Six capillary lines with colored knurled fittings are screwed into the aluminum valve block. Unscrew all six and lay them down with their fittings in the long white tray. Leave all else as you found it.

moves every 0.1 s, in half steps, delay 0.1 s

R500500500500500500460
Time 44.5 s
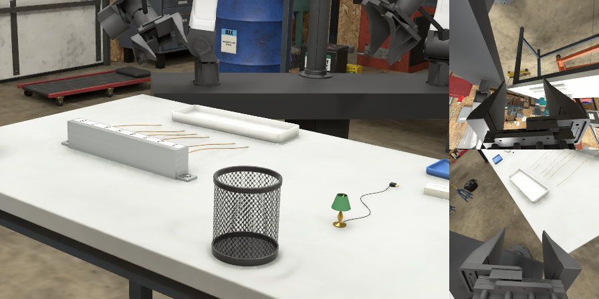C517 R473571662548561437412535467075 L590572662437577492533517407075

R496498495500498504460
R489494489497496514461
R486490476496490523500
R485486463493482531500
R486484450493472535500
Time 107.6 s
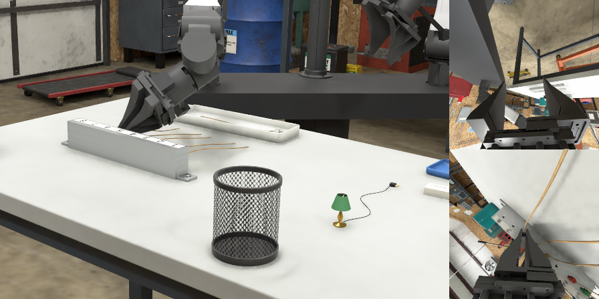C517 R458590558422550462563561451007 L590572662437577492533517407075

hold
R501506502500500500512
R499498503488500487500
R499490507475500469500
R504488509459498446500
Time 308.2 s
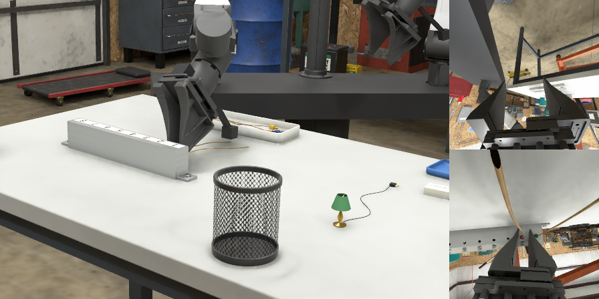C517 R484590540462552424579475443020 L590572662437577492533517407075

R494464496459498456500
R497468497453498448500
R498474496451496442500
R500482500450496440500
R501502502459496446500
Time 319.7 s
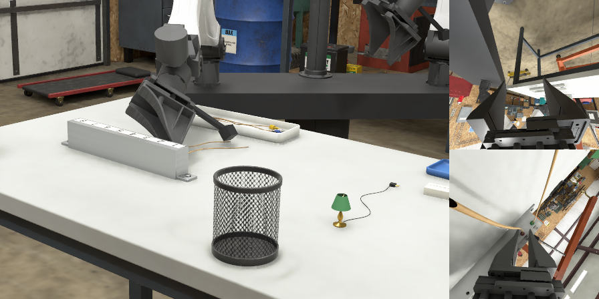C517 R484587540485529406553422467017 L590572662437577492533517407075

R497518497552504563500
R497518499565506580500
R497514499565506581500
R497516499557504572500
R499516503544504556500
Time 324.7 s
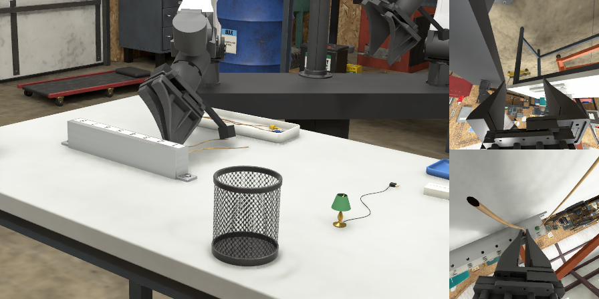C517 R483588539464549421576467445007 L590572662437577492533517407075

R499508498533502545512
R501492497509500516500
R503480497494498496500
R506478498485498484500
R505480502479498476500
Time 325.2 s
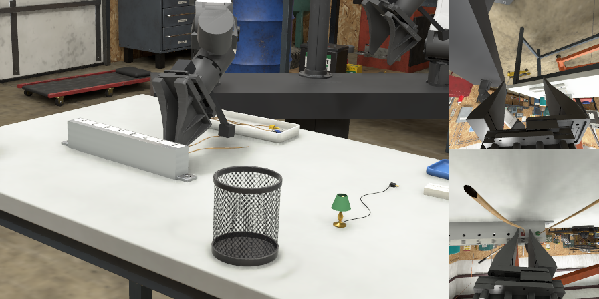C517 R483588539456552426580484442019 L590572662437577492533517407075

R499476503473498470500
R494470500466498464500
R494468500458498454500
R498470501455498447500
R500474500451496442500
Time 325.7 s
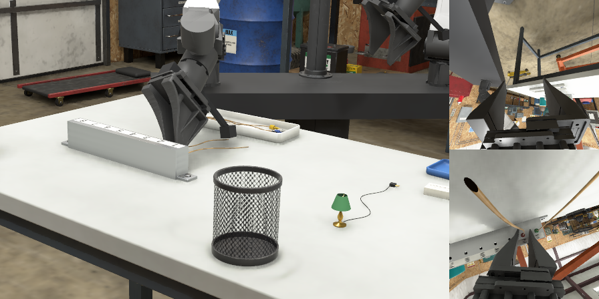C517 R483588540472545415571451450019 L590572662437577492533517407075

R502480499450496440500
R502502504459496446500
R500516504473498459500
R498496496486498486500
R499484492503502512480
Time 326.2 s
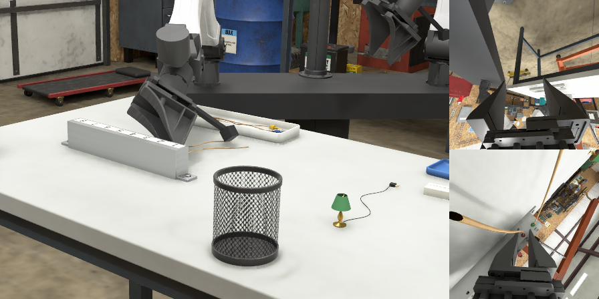C517 R484587539486529405552420468019 L590572662437577492533517407075

R494504496529504540500
R495524498552506563500
R500516496561504577500
R500508496561504581500
R497514503556504570500
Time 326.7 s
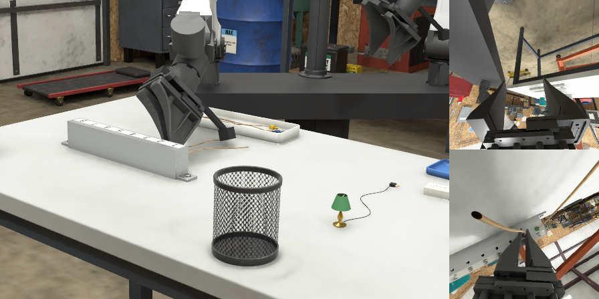C517 R483589539466548419575461446008 L590572662437577492533517407075

R498514505546502555500
R500512506529502534500
hold
hold
R503494503498500496512
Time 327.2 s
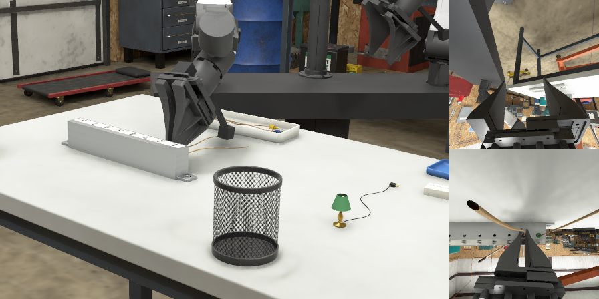C517 R483589539454552428580490441008 L590572662437577492533517407075

R503480503491500489500
R506476504484498481500
R505476507479496476500
R500472504473498470500
R494466500466500464500
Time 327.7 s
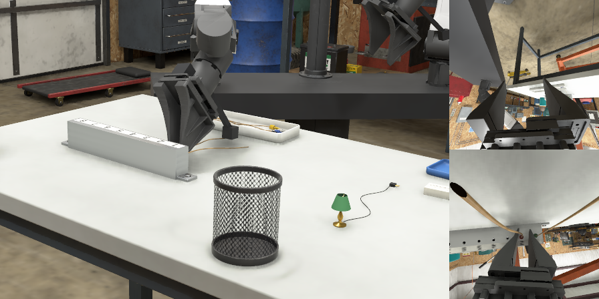C517 R484589540462552423579475444020 L590572662437577492533517407075

R493464499459498456500
R495466498453498448500
R497472499450496440500
R498480501451494438500
R498504501459496446500
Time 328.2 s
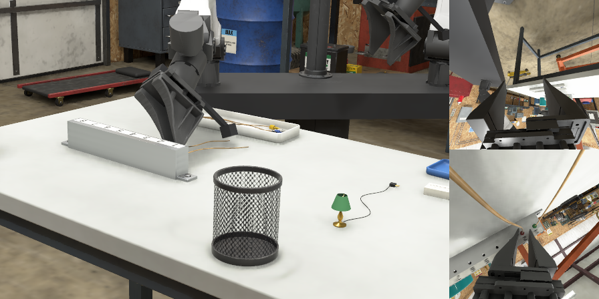C517 R484587540480537410562433459020 L590572662437577492533517407075

R496516502471498460500
R496496495486500486500
R498482494506502515480
R492502497533504545500
R495518498556506568500
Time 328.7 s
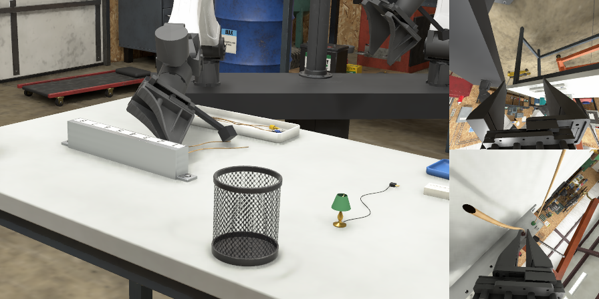C517 R484587539483534407558427463007 L590572662437577492533517407075

R494514496567506585500
R496508495566506590500
R497508497553504571500
R497504499534504547512
R502492499511502517500
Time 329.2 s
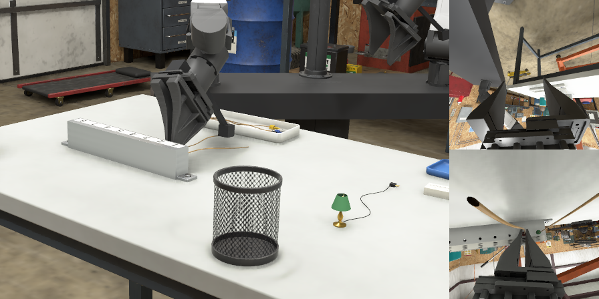C517 R483589539455552427580486441010 L590572662437577492533517407075

R502478499494500496500
R504478500485498484500
R505478502479496476500
R500476504475498469500
R496470500468498463500
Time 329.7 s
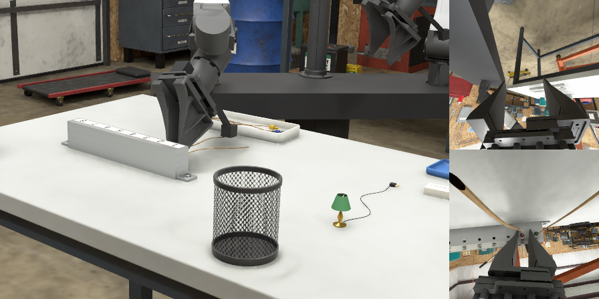C517 R484589540462552423579475444019 L590572662437577492532517407075

R495470498459498456500
R497472497453498448500
R500476500451496442500
R501480502452496440500
R500502504459496447500
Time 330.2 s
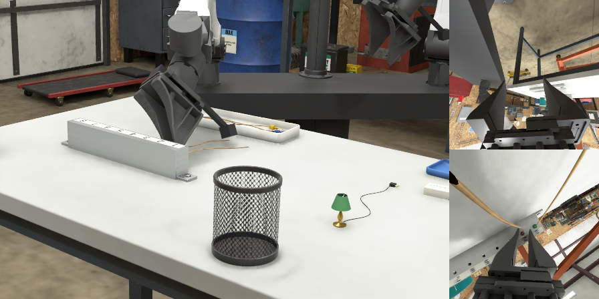C517 R484587540480538409562433459019 L590572662437577492533517407075

R500514504471498460500
R498492496486500486500
R499476492503502514480
R491498495531504546500
R494514496554506569500
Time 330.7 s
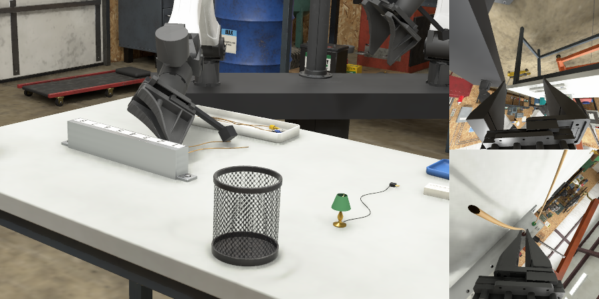C517 R484587540483534407558427463007 L590572662437577492533517407075

R496514495568508587500
R495508493566506588500
R496508495552504570500
R497504497533502545512
R501492497509502518500
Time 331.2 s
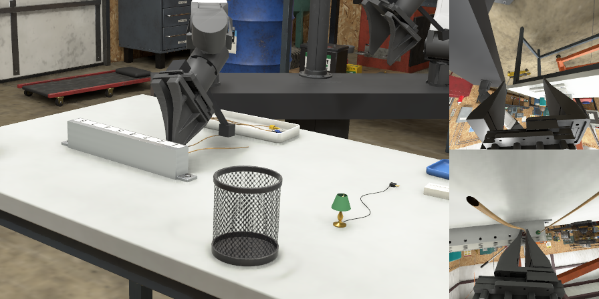C517 R483589540456552427580486441019 L590572662437577492533517407075

R500480500495500498500
R503480501485498484500
R504480505479498476500
R499476503473498470500
R496470500466498464500
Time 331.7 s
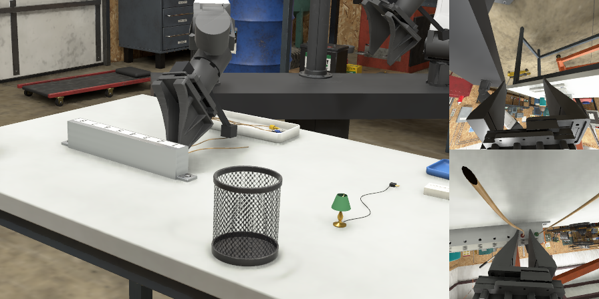C517 R484589540461552423578475443019 L590572662437577492533517407075

R494468496460498456500
R497470497455498447500
R499474498450496440500
R500482500450496440500
R499502503459496447500
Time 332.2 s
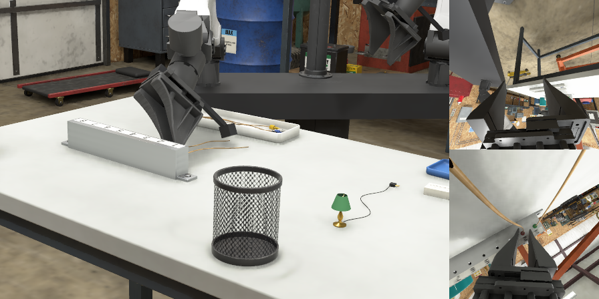C517 R483587540480538410562433459019 L590572662437577492533517407075

R497514503471498460500
R498494496485500484500
R501482491503502512480
R496504495529504540500
R498520494552504563500
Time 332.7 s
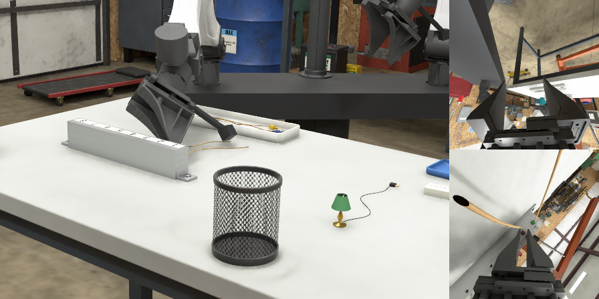C517 R484587540483533407557426463007 L590572662437577492533517407075

R500518494562506578500
R498514494563506582500
R498516496555504571500
R500516500543502554500
R502516499526502533500
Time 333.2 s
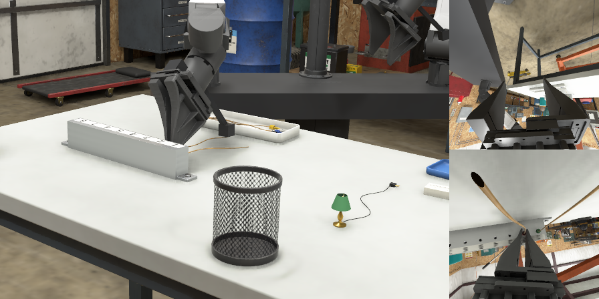C517 R483588539457552426579483441007 L590572662437577492533517407075

hold
hold
hold
hold
hold
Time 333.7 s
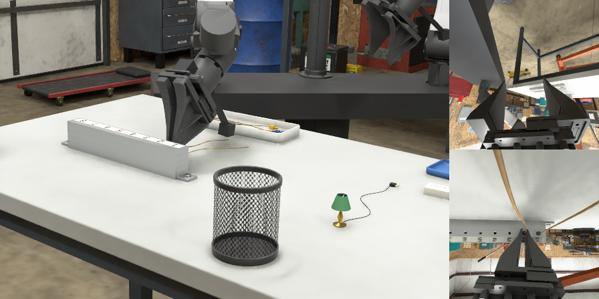C517 R483588539453553429580491441007 L590572662437577492533517407075

hold
hold
hold
hold
hold
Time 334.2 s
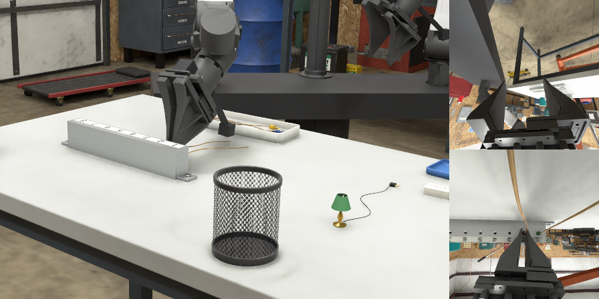C517 R483588539453552429580491441007 L590572662437577492533517407075

R502496499496500495513
R499480498488500487500
R503478501481498480500
R502480506479498474500
R496474502472498468500
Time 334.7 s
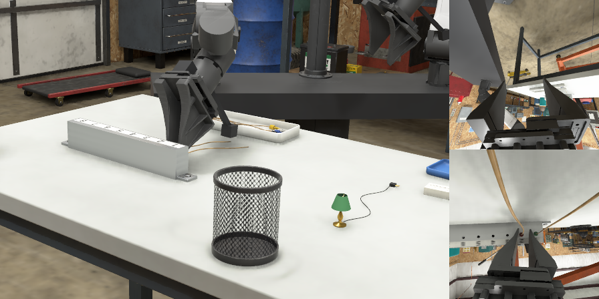C517 R484589540459553426579481442020 L590572662437577492533517407075

R493466499465498462500
R494464496459498456500
R499468498453498448500
R502474499449496443500
R501482502450496440500
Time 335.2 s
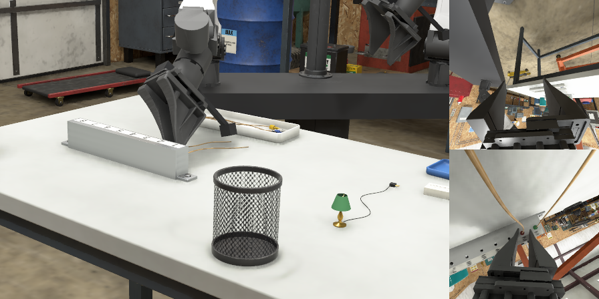C517 R484587539476541412567442454020 L590572662437577492533517407075

R500504504459496447500
R500514504473498459500
R501494497486500486500
R503480492503502514479
R496504495533504545500
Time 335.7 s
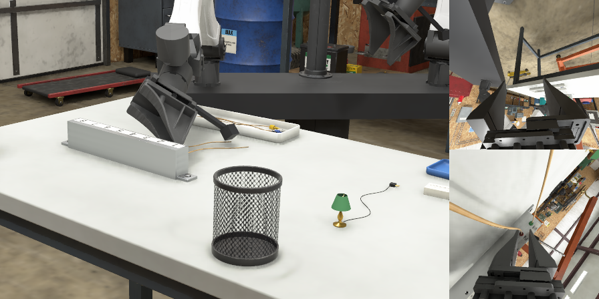C517 R484587540485530406553422467014 L590572662437577492533517407075

R498520494556504568500
R500512494567506585500
R499506492566506588500
R498504494552504570500
R497504497532502543512
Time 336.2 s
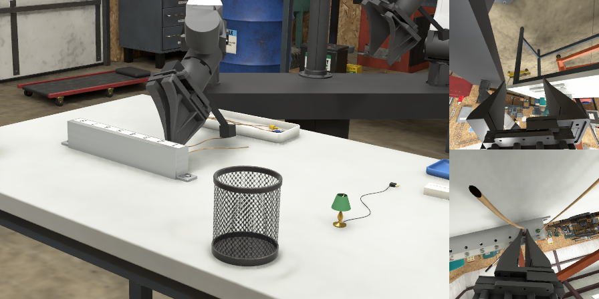C517 R483589540458552426579480441007 L590572662437577492533517407075

R501490497509500516500
R501478497491498495500
R504478498482498483500
R503480503479498476500
R500478504473498470500
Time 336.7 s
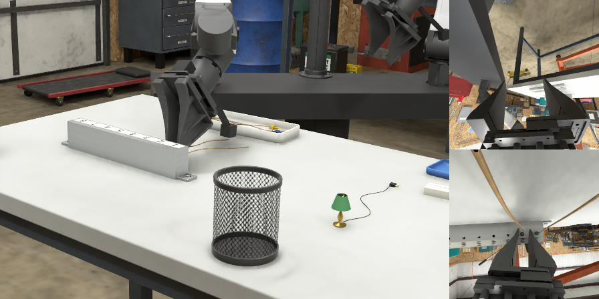C517 R484589540459552425579480442019 L590572662437577492533517407075

R496472500466498464500
R495470498460498456500
R497470497455496447500
R498472501451496442500
R499480503450496440500
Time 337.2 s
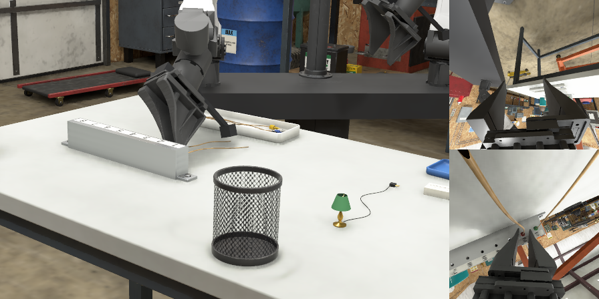C517 R483587540476542412567442454019 L590572662437577492533517407075

R500502504459496447500
R500514504471498460500
R498494494486500486500
R495482489503502514480
R491502493533504545500
